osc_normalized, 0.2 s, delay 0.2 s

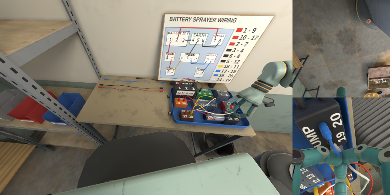R 279 -493 88, -22 41 -88, -44 77 47, 1, tips 0 -7 130, 9 4 133, -8 4 133. L 220 382 326, 0 0 -100, 0 -100 0, 142, tips 0 82 147, 71 -41 147, -71 -41 147. Base. Head -10 50. Camera 99 -14 530, 63 -11 -77, -17 -99 0

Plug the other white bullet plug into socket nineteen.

[0.010, -0.014, 0.000, 0.000, 0.000, 0.000, 1.00, 0.000, 0.000, 0.000, 0.000, 0.000, 0.000, 0.000, 0.000, 0.000, 0.000, 0.002, 0.000, 0.000, 0.000, 0.000, -1.00, 0.000, 0.000, 0.000, 0.000, 0.000, 0.000, 0.000, 0.000, 0.000, 0.000, 0.000, 0.000, 0.000, 0.000]
